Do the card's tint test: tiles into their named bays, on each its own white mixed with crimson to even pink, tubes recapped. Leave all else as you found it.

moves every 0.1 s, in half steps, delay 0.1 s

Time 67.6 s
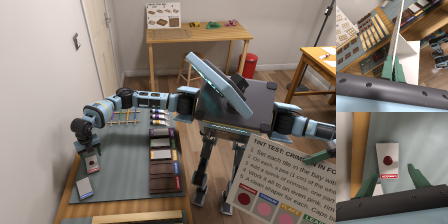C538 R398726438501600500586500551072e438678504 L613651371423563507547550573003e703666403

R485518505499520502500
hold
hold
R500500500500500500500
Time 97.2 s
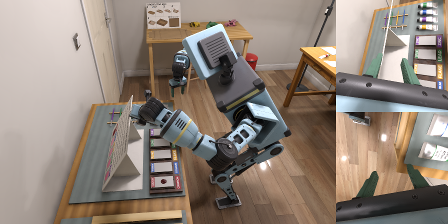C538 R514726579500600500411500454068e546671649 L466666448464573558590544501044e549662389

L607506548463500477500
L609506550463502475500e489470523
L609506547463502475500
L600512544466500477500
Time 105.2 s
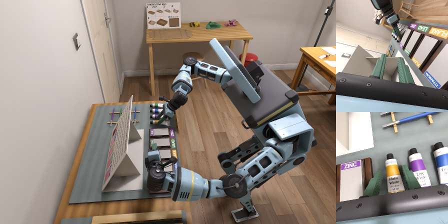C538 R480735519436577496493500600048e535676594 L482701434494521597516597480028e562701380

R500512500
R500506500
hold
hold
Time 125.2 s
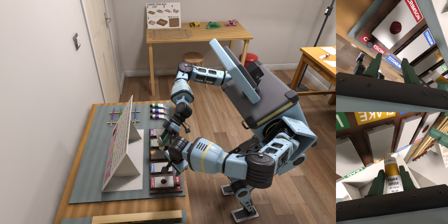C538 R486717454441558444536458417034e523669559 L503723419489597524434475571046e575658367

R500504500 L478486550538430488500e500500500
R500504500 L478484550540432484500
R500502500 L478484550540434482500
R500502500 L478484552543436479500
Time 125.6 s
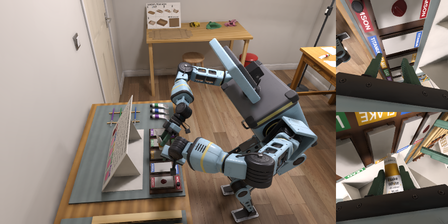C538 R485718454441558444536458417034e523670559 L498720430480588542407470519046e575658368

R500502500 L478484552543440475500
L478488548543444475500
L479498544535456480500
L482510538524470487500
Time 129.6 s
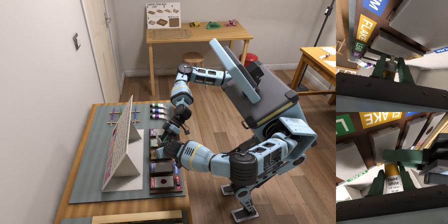C538 R485721454441558444536458417034e523672560 L487728453467571562411498455028e565666375

hold
hold
hold
hold
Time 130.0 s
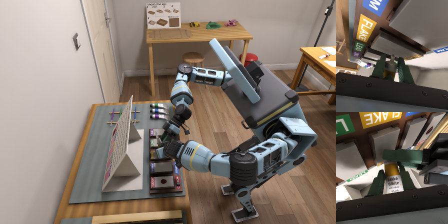C538 R485721454441558444536458417034e523672560 L487728453467571562411498455028e565666375

hold
hold
hold
hold
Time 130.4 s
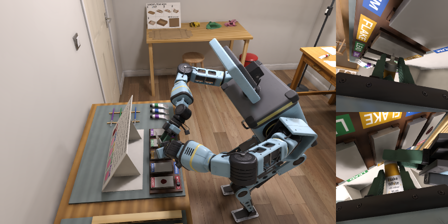C538 R485721454441558444536458417034e523672560 L487728453467571562411498455028e565666375

hold
hold
hold
hold
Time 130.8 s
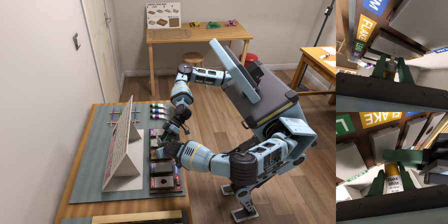C538 R485721454441558444536458417034e523672560 L487728453467571562411498455028e565666375

hold
hold
hold
hold
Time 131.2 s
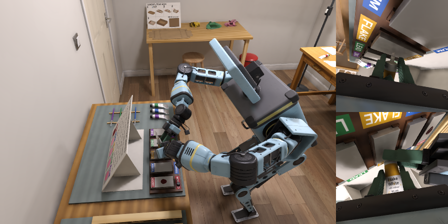C538 R485721454441558444536458417034e523672560 L487728453467571562411498455028e565666375

hold
hold
hold
hold
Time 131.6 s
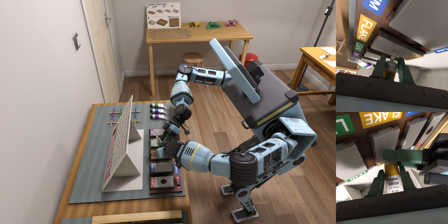C538 R485721454441558444536458417034e523672560 L487728453467571562411498455028e565666375

hold
hold
hold
hold
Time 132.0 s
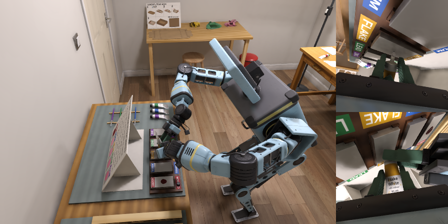C538 R485721454441558444536458417034e523672560 L487728453467571562411498455028e565666375

hold
hold
hold
hold
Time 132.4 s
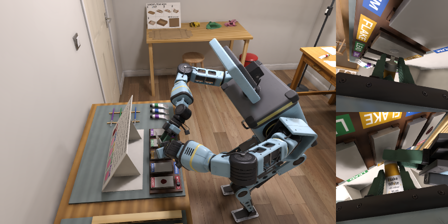C538 R485721454441558444536458417034e523672560 L487728453467571562411498455028e565666375

hold
hold
hold
hold
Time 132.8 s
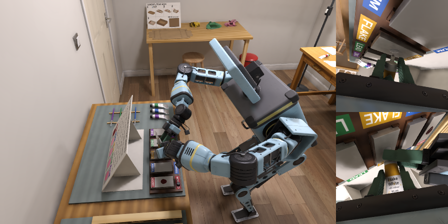C538 R485721454441558444536458417034e523672560 L487728453467571562411498455028e565666375

hold
hold
hold
hold
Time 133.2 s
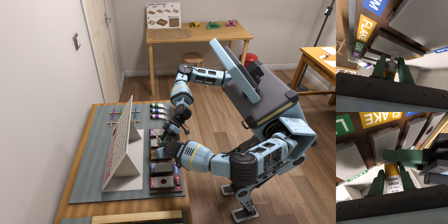C538 R485721454441558444536458417034e523672560 L487728453467571562411498455028e565666375

hold
hold
hold
L500500500500500500510
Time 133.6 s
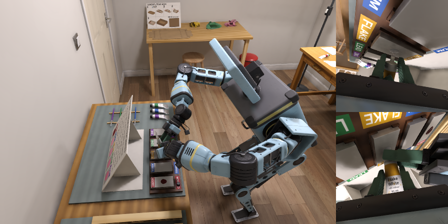C538 R485721454441558444536458417034e523672560 L487728453467571562411498455028e565666375

hold
hold
hold
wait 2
R500502500 L502494496
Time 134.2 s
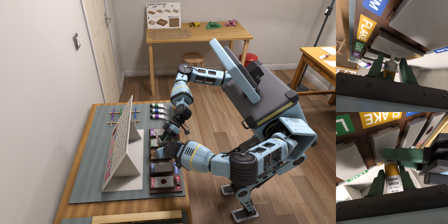C538 R485721454441558444536458417034e523672560 L487728453467571562411498455038e565666375

R500506500 L507484489
R500506500 L513476475498502502497
L518470464494506503496
R500490500 L521474456485520508500
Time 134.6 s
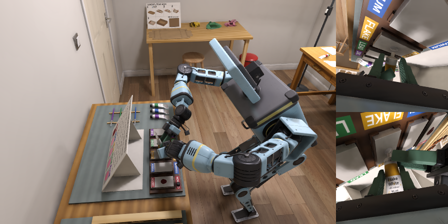C538 R485722454441558444536458417034e523672560 L489724449467572562410496456034e567664373

R500472500 L524488452470538517497
R500458502495504493500 L524500448459552523500
R498454504486508482500 L524506446457558525497
R495464506476514465500 L522508446457562523500
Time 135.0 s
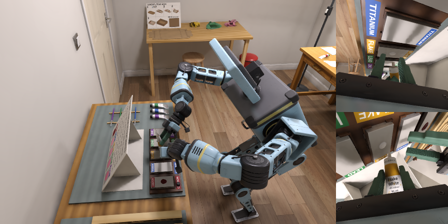C538 R485715454442559444533454418034e524669560 L495722438474581552404476488028e572661369

R493478509465522450500 L522508446458564519500
R493490511461526439500e503520529 L522506446458566515500e506486501
R493496511461528435500e501522526 L524506446460568512500e504484502
R493494509463528433500e502522520 L524506444463570510500
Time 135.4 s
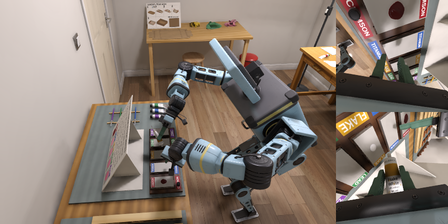C538 R484711456456563436496428431034e524671566 L500723427483592535415468543028e574660368

R493496509468530432500e500530516 L522506444465572506500
R493496511472530432500e500530514 L522506444468572502500
R495498511474530431500e499524506 L524506446470572499500
R495492511478530429500 L522506448472570497500
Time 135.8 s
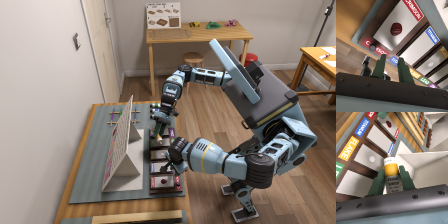C538 R482710458474565429445429456034e524677569 L505725414493598516453483586028e575658368

R495494511482528427500 L519510454474564495500
R495496511486528426500 L514516465480548496500
R493496511489530424500 L508520483490526497500
R495494509491526435500 L505518494
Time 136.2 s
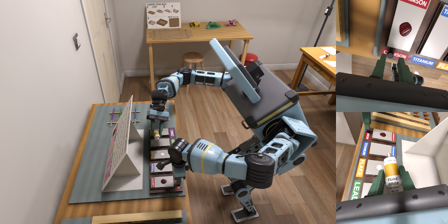C538 R481709461494564424407468480034e524682569 L508727406500600501492499600028e575658367

R497496508496518449500
R497496506498512468500 L500502500500500500500
hold
hold
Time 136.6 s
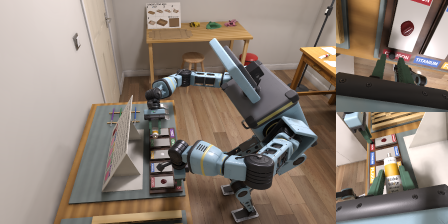C538 R480708462505562421400500494034e524684567 L509729405500600500493500600028e575659367

R502500500500500500500
hold
R500500500
L500504500
L500512500
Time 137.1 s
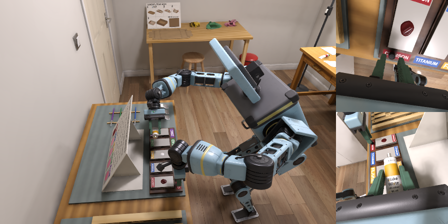C538 R480708462505562421400500494034e524684567 L509729405500600500493500600028e574659367

L500520500
L500524500
L500522500
L500518500
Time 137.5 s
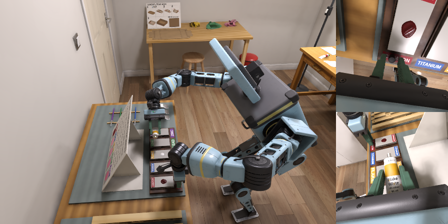C538 R480708462505562421400500494034e524684567 L509734405500600500493500600028e574661367

L500510500
hold
hold
L500500500500500500497
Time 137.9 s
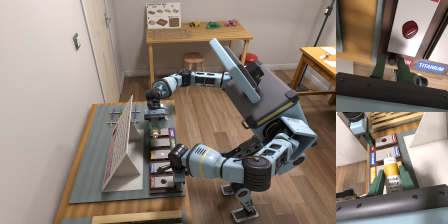C538 R480708462505562421400500494034e524684567 L509735405500600500493500600028e573662367

hold
L500502500500500500497
hold
L500502500500500500497
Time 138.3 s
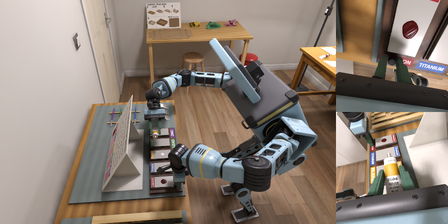C538 R480708462505562421400500494034e524684567 L509735405500600500493500600022e574662367

hold
L500500500500500500497
hold
L500502500500500500497
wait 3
L500484500
L500464500500498500500
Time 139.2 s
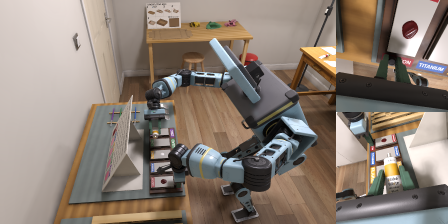C538 R480708462505562421400500494034e524684567 L509735405500600500493500600017e574662367

L495450507506488499500
L492450515513474495500e503480506
L485462524523456493500
L478474534529440491500
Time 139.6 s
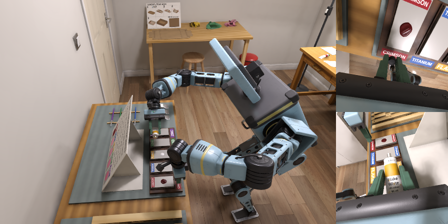C538 R480708462505562421400500494034e524684567 L508726407501600505483495598017e574659368

L476482537533432490500
L475484539534432488500
L476482537534434482500
L476482537533436476500
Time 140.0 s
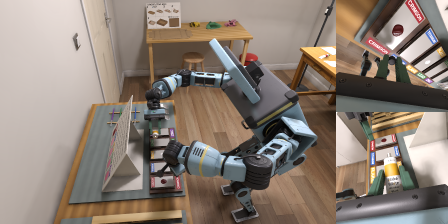C538 R480708462505562421400500494034e524684567 L503721415500595530439477576017e573661368

L474480537533438472500e491510507
L476480537536440470500e487512507
L476480537536440466500e489516505
L476480537535444462500e489518507
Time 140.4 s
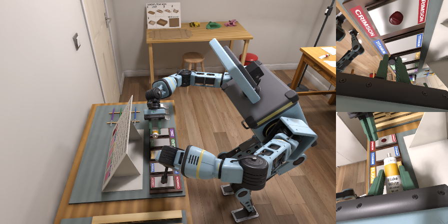C538 R480708462505562421400500494034e524684567 L497716424499582557405481526017e570665369

L476480537535448458500e483522510
L476476535535452454500e484520512
L476478535536454450500
L474478535536456448500
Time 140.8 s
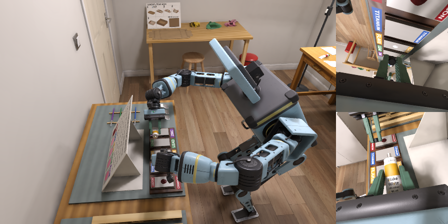C538 R480708462505562421400500494034e524684567 L492712431498567574401508491017e568668371

L476478535536460446500
L476476535537466444500
L476476533537470440500
L476476533537472438500
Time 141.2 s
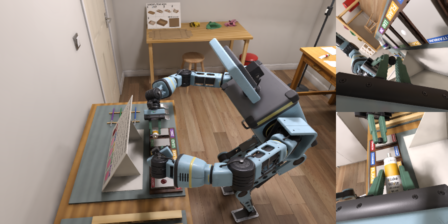C538 R480708462505562421400500494034e524684567 L487707439497546589419551471017e564673375

L478480534534476446500
L480484536530480453500
L486492531518488470500
L493498523507496489500
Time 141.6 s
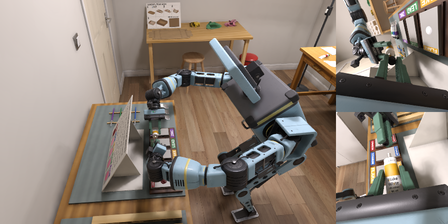C538 R480708462505562421400500494034e524684567 L482702446495523597454586478017e560679379

L498500514502498498500
L500502504
hold
hold
